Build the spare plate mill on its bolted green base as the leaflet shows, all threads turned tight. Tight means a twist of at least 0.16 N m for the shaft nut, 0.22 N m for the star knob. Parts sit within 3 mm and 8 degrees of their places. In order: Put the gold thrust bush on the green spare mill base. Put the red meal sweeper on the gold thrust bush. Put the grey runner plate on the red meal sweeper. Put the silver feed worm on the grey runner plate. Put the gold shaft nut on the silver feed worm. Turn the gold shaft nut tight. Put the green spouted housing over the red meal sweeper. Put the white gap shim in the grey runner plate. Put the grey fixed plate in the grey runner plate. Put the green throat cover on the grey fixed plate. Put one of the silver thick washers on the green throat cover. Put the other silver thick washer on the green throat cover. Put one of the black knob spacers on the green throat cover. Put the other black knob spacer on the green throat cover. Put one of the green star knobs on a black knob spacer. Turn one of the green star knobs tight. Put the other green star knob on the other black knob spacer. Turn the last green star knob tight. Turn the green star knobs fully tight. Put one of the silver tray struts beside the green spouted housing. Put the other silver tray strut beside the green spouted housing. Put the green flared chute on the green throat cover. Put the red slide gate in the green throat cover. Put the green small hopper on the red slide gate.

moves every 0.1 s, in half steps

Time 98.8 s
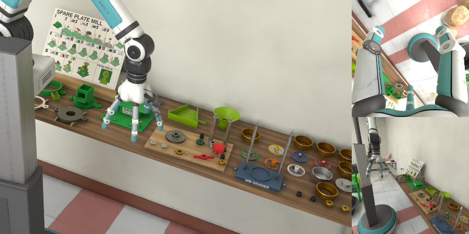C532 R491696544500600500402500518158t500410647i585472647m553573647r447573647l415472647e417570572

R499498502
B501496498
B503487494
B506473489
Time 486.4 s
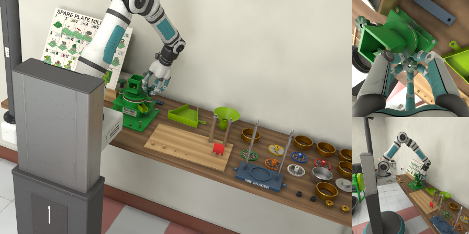C532 R504746688469595505574527438032t500474647i523492647m513518648r486519647l476492647e476622621

Rt500521489i473509483m484479483r516479484l527509484
hold
Rm485479484r514479485
R501496498i474509484
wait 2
R501496498500514500500t500516492i478508487m487482487r511481488l521507488
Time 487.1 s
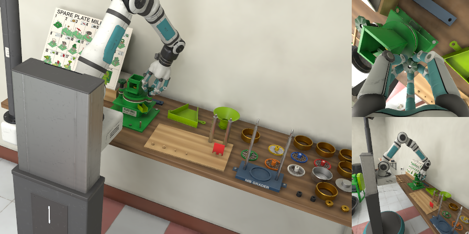C532 R503746688469595505573527438029t500477646i522492646m512517646r487519646l478493646e476623622

R501496496497532500500t500513494i481507490m490485490r509484491l517506491
R501496496496544502500t500513493i481508489m489485489r509483490
R501496496496548502500t500516492i478510487m486483487r509480488l521504489
R501496496496548502500t500518490i476512484m483482485r509477486l523503487
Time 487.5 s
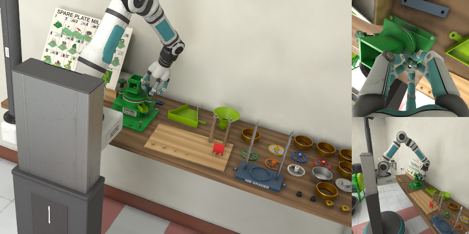C532 R503746688470595511553526420029t500476647i522490647m515516646r490520645l478495646e475621619

R501496496496548502500t500519489i475513483m481482484r509475486l525503486
R501496496496550502500r508475486l525502486
R501496496496550502500i475514484m481482484
R501496496496538502500i476514484l525502486
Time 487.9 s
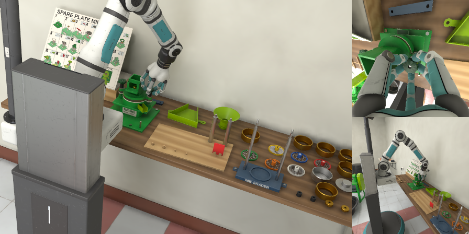C532 R503746688474595518522524406029t500477646i521491646m513517646r488519646l477494646e473619617

hold
Rt500519490m485481485r512477485l527504484
hold
Rt500517491i479510487m487482486r512479486l525505485
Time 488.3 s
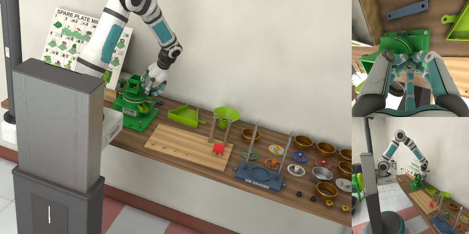C532 R504747688474594520515525404028t500477646i521493645m511517646r486518646l477492647e473619616

Rt500508497i490505496m494491495r506490495l512502495
R500494497497500497500t500499500i499500500m499500500r500500501l500501500
R500494497498490496500i501500500m500501500r500501500l499500500
R498496499501476496500m500500499r500500499
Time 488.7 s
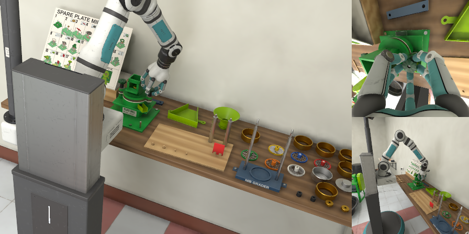C532 R504746688474595519521524405033t500475647i523492646m512520647r485520647l475491648e473619616

R498498499503450497500t500500499i500500499m500500499r500500499l499500499
R500498500505424497500t500499499i501499499m501500499r499501499l498500499
R502498501507420495500t500497499i502498499m502501499r498503500l496499499
R500500500507432498500t500499500i502499500m502498499r501500500l502501499
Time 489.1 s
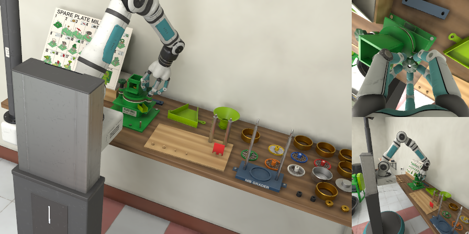C532 R504746688470595508565526428037t500473646i524491645m513521646r484521646l473491647e475621620

R498500499506456500500t500499501i502500501m501499500r503497501l505502500
Rt500499501i503500501m501500500r503497500l505502500
R501498498500498500500i502500501r503496500l505502500
Rt500502499i498501499m499498499r502497498l503501498
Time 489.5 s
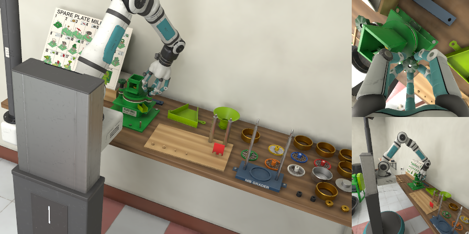C532 R504746688469595505573528438035t500472647i527491646m515521646r486519647l477492647e476622621

Rt500510496i487504495m493489494r508489493l513504493
Rt500517493i478507489m487481489r514482487l522507487
Rt500518490i476508486m485479485r516478483l526509483
Rt500517491i478508487m486480486r516479484l525509484
Rl525508484
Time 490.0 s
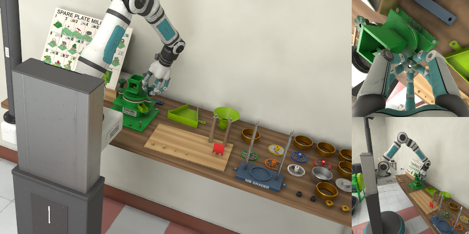C532 R503747688469595505573527438029t500476645i522493645m512518645r487517646l479493646e476623622

hold
hold
R501494498498518499500
R501494498497538500500
R501494498496548502500
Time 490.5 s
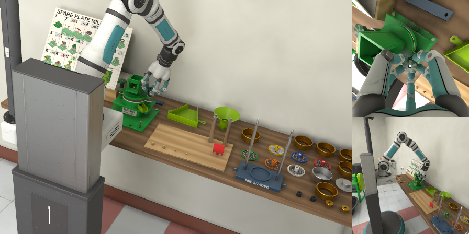C532 R503747688470595509562526426029t500476645i522490645m514516645r490519645l479496645e475622621

R503494497496548502500i479510487m484482486r512477485l525504485
R503494497497548500500i479513487m482483486l525501486
R503494497497548500500i480515487m480485486r508475486l526499486
R503494497497538500500
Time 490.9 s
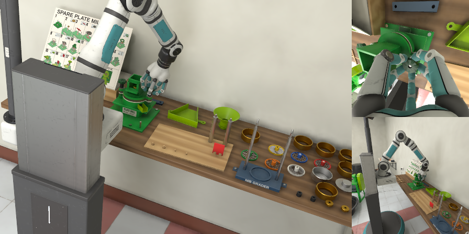C532 R503747688473595515534525409028t500476645i522489645m515516645r491519645l478496645e474620618

R504494498499526502500i480516487r507475486l526498486
R501494498499520502500
R501494498499520502500i481516486m481485485r508475485l527498485
R501494498499520502500
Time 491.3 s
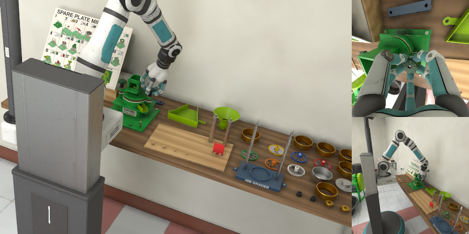C532 R503747688474595518521524405029t500476645i522493644m511518645r486517646l478493646e473619617

R503494497499518502500
R500494497498512499500i482511489m486481486r514478484l527503484
R500494497498506499500
Ri483509490m488481487r517479484l527505483
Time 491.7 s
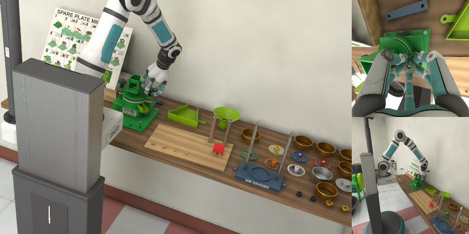C532 R504747688474595520515524404029t500476645i521494644m509519645r484516646l478492647e473619616

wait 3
R500492497i482508490m489480486
R500490497
Rr517479483l527506482
hold
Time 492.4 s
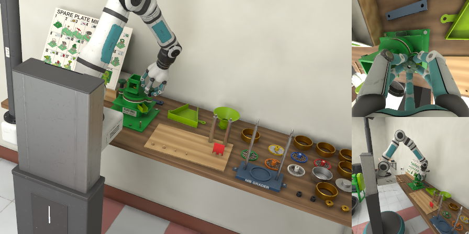C532 R503747688474595520515524404029t500476645i521494644m510519645r485516646l478492647e473619616

hold
R500490497500496497500t500508496i491504496m494490494r509488493l515503493
R500488497500490497500t500499500i499500500m499500500r500499500l500499500
R500490497501470496500i501500500m500500499r499500500
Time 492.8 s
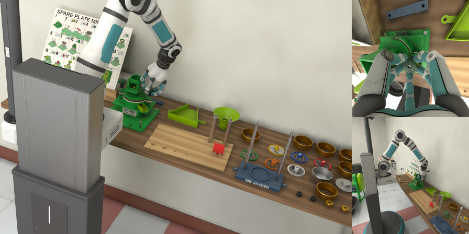C532 R503746688474595519518524405031t500475646i522494645m511520646r485517647l477492647e473619616

R498492499504448495500m500500499r500500499l499500499
R500496500505432497500t500500499r500500499
R502500501505426497500t500499500i500499499m500498499r500501499l499500500
R500502500504436498500m501498499r500501499l498500500
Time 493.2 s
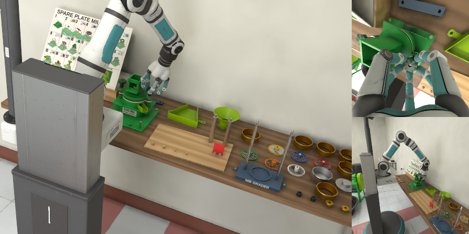C532 R504745688471595510558526423034t500474645i524494645m511522646r483518647l476491647e475621619

R498500499503454500500t500499502i503497502m504499501r502502500l500501500
R500500497503476500500t500502501i504497502
Rt500504501i504498502r501502501
Rt500505500
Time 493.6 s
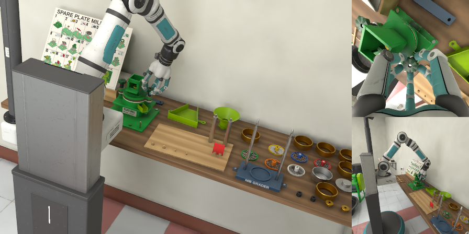C532 R503746688469595505574527438035t500475647i528491646m515521647r485520647l476492647e475622621

Rt500506497i492503497m495492496r505493496l509503496
Rt500511494i484505493m490486492r510486492l516505492
Rt500516490i478507488m486481487r514481487l522507487
Ri482506490
Rt500516491i481506490m486481487l521507487
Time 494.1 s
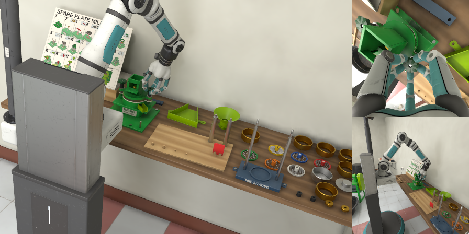C532 R503746688469595505573527438030t500477646i523493644m514519646r487517645l479493645e475622621

R501496498t500517491i480506489m485480486r514482487l523508486
hold
R501496498500502500500
R501496498499518502500
R501496496496536502500
R501496496496546502500m484480485l523506486
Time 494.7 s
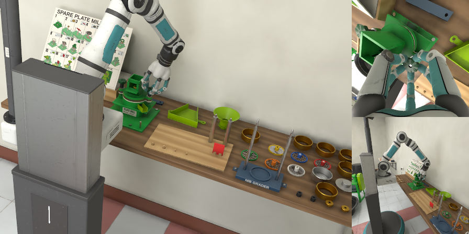C532 R503746688470595508562526426030t500476646i522491644m516518646r489519645l479495645e475622620

R503496497497548500500m482481485r512481487l523504487
R503496497496548502500i481510489m480483485r510480488l523501487
R501496496496548502500i482512489m478484485r508479488l524499487
R501496496496552502500i482514488m477486485r506478488l524497487
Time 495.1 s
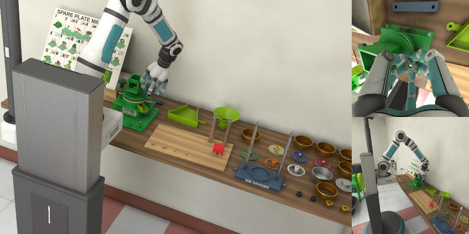C532 R503746688473595516533525409030t500476646i521488644m518516645r491519644l479497645e474620618

R501496496496550502500
R501496496499532502500i483515488m476486485r506478488l525495487
hold
R500496497i484513489r510479487l527498485
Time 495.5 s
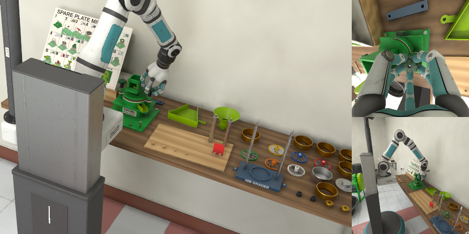C532 R504746688475595520515524404030t500476646i521493643m512519645r485517646l478492647e473618616

R498496496497502500500i484511490m482484486r513480486l527501484
R498496496
Ri484507491m485482486r515482486l527504484
hold
R498496496498500499500t500511495i490504495m491489492r510489492l517503491
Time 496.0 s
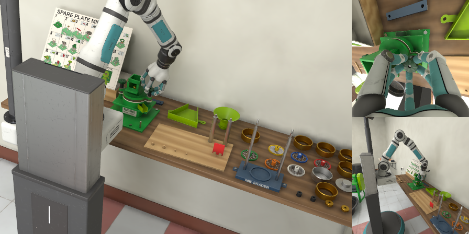C532 R503746688474595520515524404030t500476646i521494643m511520645r484516646l478491646e473618616

R498494496498496499500t500502499i498501499m498498499r502498499l503501499
R500494497500486497500t500499500i501500500m500501500r499500500l499500500
R500494497503464497500r499500500
R498496499504442495500t500499499m500500499r500500499l499500499
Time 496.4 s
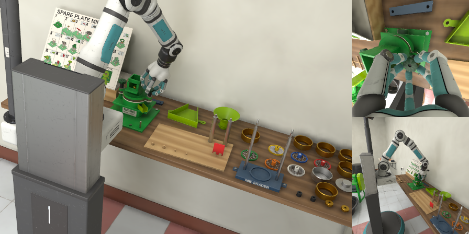C532 R503745688473595516532525409034t500474646i524495644m512522646r482517646l477490647e473619616

R500500500505428497500i500499499m500500499r500501499
R500500500505428497500t500498500m501501500r499502500l498500500
R500500500504442498500m502501500
R498500499504460498500t500498501i505496503m504500501r504501501l502502500
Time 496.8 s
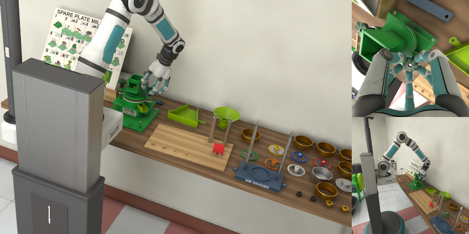C532 R503746688469595506570527434037t500473646i525494643m513523646r482519646l475491647e475622620

R498500499503480500500r505499501l504503500
Rm503500501
Ri502499501r504496500l505502500
R501498498t500505498i494502497m496494497r505494496l507503496
Rt500512494i483505492m490486492r511486490l517506490
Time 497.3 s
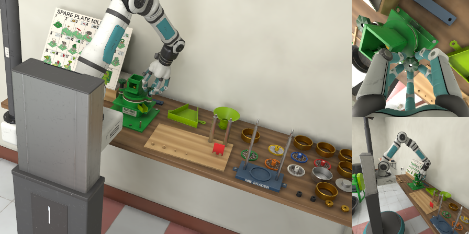C532 R503746688469595505574527438035t500473646i528491646m516522646r487518647l478493647e475622621

Rt500518491i475508487m485479486r516479483l525508483
Rt500516492
hold
hold
R500496500499520502500t500514493i480508489
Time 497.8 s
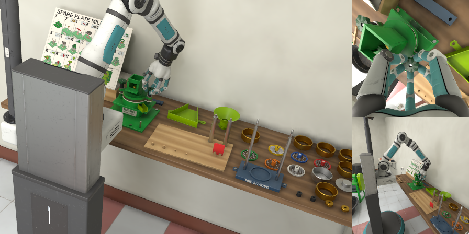C532 R503746688469595505574527438029t500476644i524492644m514519645r488517646l480494646e476622621

R501496498497538500500
R501496498497548500500
R501496498496550502500i480511488m484482487r512478485l524504485
R503498500496550502500m482484487r509477486l525502486
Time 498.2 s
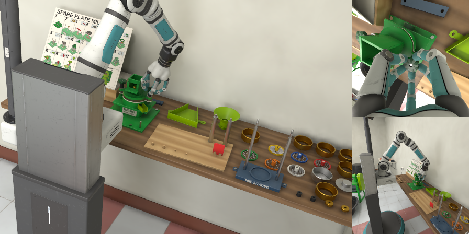C532 R503746688470595512552526419030t500477644i524489645m518517645r492519645l480497645e474620619

R503498500496548502500i480514488m479485487l525500486
R503498500497538500500
R503498500497528500500i481515487m478486486r508476485l525500485
R503498500497522500500
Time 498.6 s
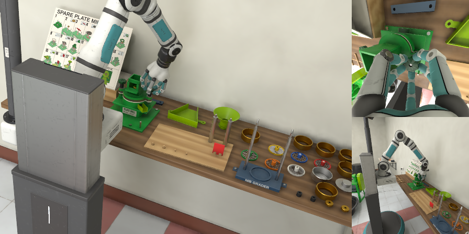C532 R503746688473595517529525408029t500477644i524490645m517517645r490518646l480496645e473619617

R504498498497520500500
R504500498497520500500i481512488m478486485r508475484l525501485
R504500498499520502500
R503500500499514502500
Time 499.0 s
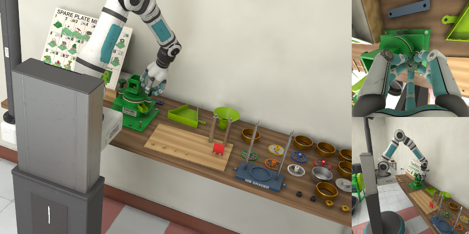C532 R503745688475595520518524405028t500477644i524495644m512519644r487516646l481490645e472618616

R501500498i481508489m484484487r512477484l523508485
Ri480503490m492482490r516481485l519513487
hold
R500502500498500499500t500507496i485502492m493486492r512485489l515509490
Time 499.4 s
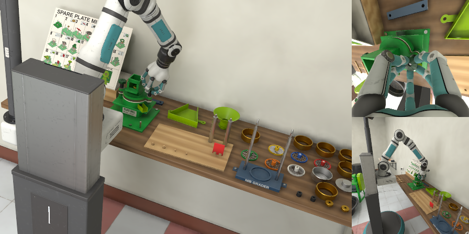C532 R503745688475595520515524404024t500481642i523495644m511519644r488516646l484489644e472618615

R502502501500482497500t500502499i495502497m496496497r503494497l505503497
R502500501501460496500t500499500i500501500m499501500r499500500l499500500
R500502503504436495500i501500500r499500500l499500500
R499502502505422497500t500498500m501500499r500500499l499501500
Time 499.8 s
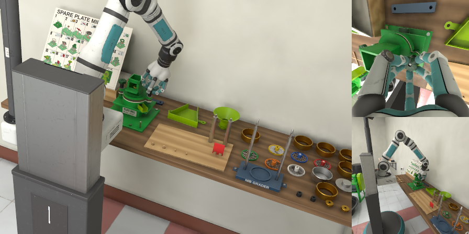C532 R504745688472595515541525412027t500481642i525497644m509521644r484517647l484487644e474620617

R500502500505426497500m501499499r501500499l498501500
R500504500504442498500t500493505i503494503m508500503r502502500l494506503
R498504499503466500500t500496505m508501503l497508503
Rt500495503i503496502
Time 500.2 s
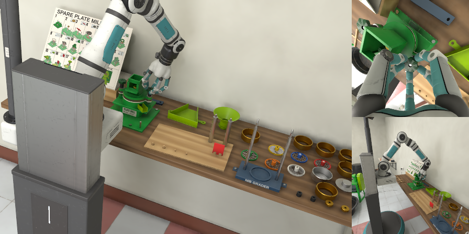C532 R503745688469595505573527437035t500475646i527492646m515522646r484519647l484487644e475622621

Rt500496501
R501504496l498508503
Rl498508502
Rl499508502
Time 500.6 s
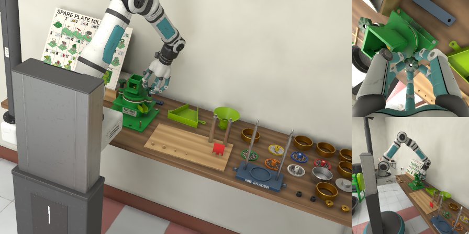C532 R503745688469595505573528438039t500472647i528491647m517523646r485520647l486487645e475622621

Rl500508502
hold
Rl501508501
Rl502509501
Rl502509500
Rl503509500
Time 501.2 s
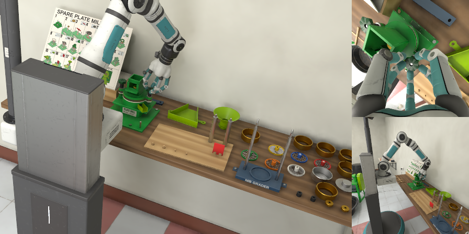C532 R503744688468595505573528438039t500471647i528491647m517523646r486520647l488488647e475622621

Rl504509500
hold
Rl504510499
Rl505510499
Rl506510499
Rl506510500
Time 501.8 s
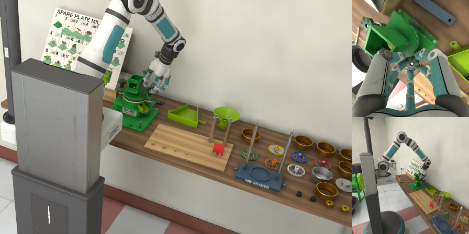C532 R503744688468595505573528438038t500471647i528491647m517523646r486519647l489488648e475622621

Rt500501500i499500500l508511500
Rt500508497i489503496m494491496r507491495l512513491
Rt500515493i480507490m488483490r513483489l521517482
Rt500519491i475508486m484479486r516479485l527519474
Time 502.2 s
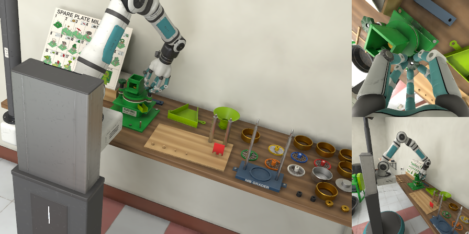C532 R503744688468595505573528438028t500478644i523492645m515520645r488516645l492488649e475622621

Rt500513493i479508488m486481487r514481486l526519477
Rt500503499i488506495m492488494r510489493l520517485
Rt500495502i497503499m497496498r504497498l511514491
Rt500492504i502502501m500500501r502501501l507512495
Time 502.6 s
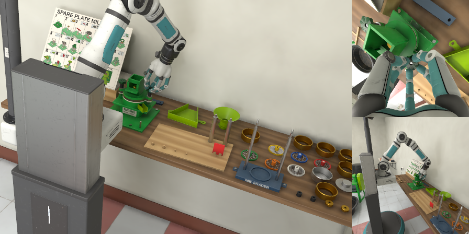C532 R504744688468595505573528438024t500482642i521491644m514519645r487514644l490487649e475622621

Rm500499500
Rt500496502r503500500
Rt500501500i498503500m498496498r505496498l511513493
Rt500502499
hold
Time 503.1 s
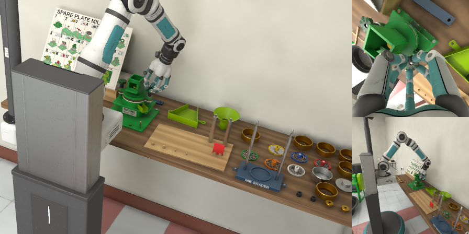C532 R503744688469595505574528438028t500478645i521491644m514520645r487515645l490488649e475622621

hold
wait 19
R498514499497520500500
R498514499496538502500
R500514497494548500500r504496498
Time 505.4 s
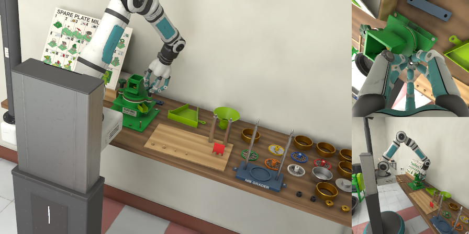C532 R503744688469595509562527426028t500478645i520489645m516519645r489517645l489490649e475621620

R500514497494548500500i499504499
R498514499494548500500t500501499i498506498m495496497r503494497l513511491
R500516497496550502500t500502499i496506498m494495497r503492497l515510491
R500516497496552502500t500502499i495507498m493494497r502491497l517509490
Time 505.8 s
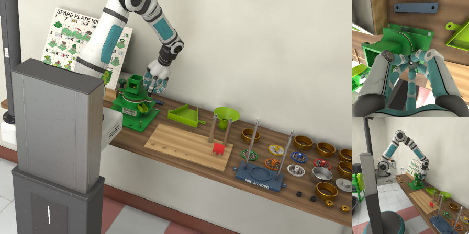C532 R503743688472595516533525409026t500480644i520487644m516518645r493518644l486494650e473619617

R498516499494550500500t500503499i495507497m492494496r502490496l519509489
R500516500497534500500t500503499i494509497m492494496r502489496l521508488
Rt500503499i493510496m492493495r503489496l522507487
R502518501498504499500t500503499i492510495m491492495r503488495l523507486
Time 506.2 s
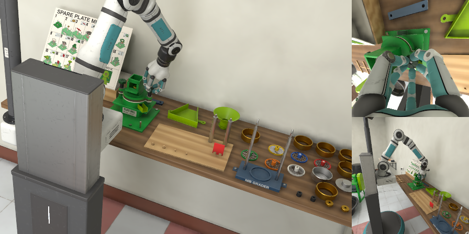C532 R503743687474595520515524404022t500483643i519486644m515516644r494516644l486496650e472618615

Rt500503498i491511494m491492494r504487494l525508484
Ri490512493m490491493r504487493l526508483
Rt500502498i489512493m490490493r505486492l527509482
R502500501500500500500t500502499i487512492m489489492r505485492l528509481
Rt500502499i486513491m489489491r506484491l529509480
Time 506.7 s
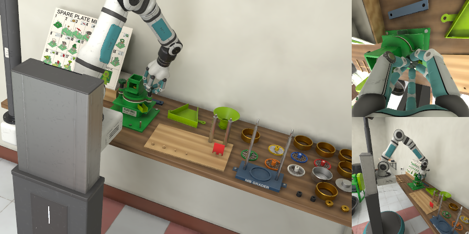C532 R503743687473594519516524404019t500486640i519486644m514516644r494516644l486495650e472618615

Rt500502499i485513491m488488491r507483490l530510479
Rt500502499i484513490m487487490r507482489l531510478
R501498498500500500500t500503498i483514489m487486489r508481488l532511476
Ri482514488m486485488r509481487l533511475
Rt500502499
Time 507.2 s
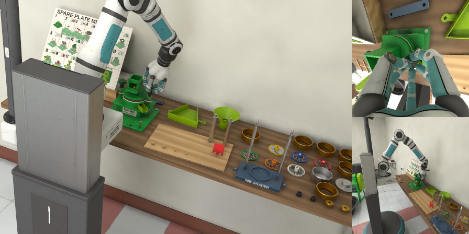C532 R503743687473594519516524404016t500490638i519485644m514515644r494516644l486495650e472618615

Rr509481487
R500498497500500500500
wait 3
R500506500500502497500i481513488
R500514503500504497500t500497502i485511491m489489492r506486491l526509481
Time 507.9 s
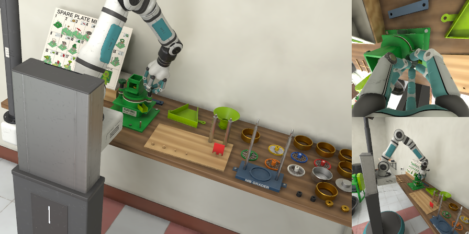C532 R503743687474595519517524404015t500491638i519485644m514515644r494515644l486495650e472618615

Rt500489505i495508497m496499498r498497498l507503491
R500514503500498497500t500482507i505505501m502507502r491507502l490498496
R499514504500480497500t500484506i508504502m503509503r490509503l487497497
R497512503503458497500i511504504m504509504r489509505l487496498
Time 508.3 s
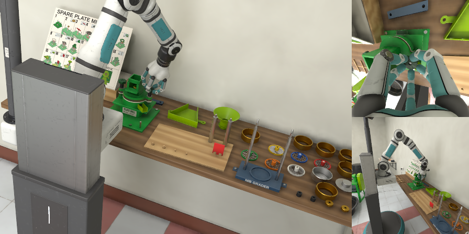C532 R503744688475595518522524405033t500475645i520487644m515520645r488519644l480493646e472618615

R499508502505436497500i511505504m503505502l491497500
R501500498507422498500t500499501i505503502m501501501r498502501l496498501
R501500498507430498500i500502500r501500500
R501500498506446500500t500501501i497500500m499498500r502498500l499500501
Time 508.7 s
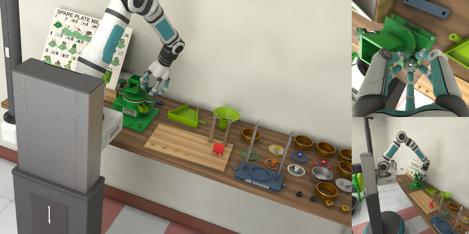C532 R503746688470595508565527428043t500471647i529491647m517524647r482525647l471490646e475621620

R498498499503470500500t500505500i493501499m497495499r504495499l503501500
Rt500506500m496495500r503495500l504502501
Rt500506500i494502500m497496500r503495500l504502500
Rt500501500i499500500m500500499r503496500l505502500
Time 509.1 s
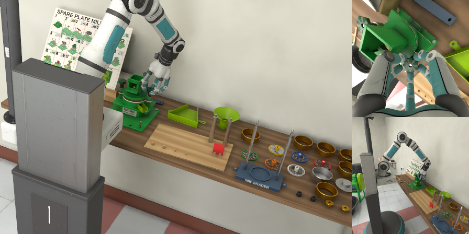C532 R503746688469595505574527438034t500475647i524492647m515521648r485520647l474492647e475622621

Rt500500499m500500499r504495499l506502499
R500500497i500500499r501499499
Rl505501500
Rt500509497i488504495m494491496r506491495l508503496
Rt500516493i479507489m488483490r512483489l518506490
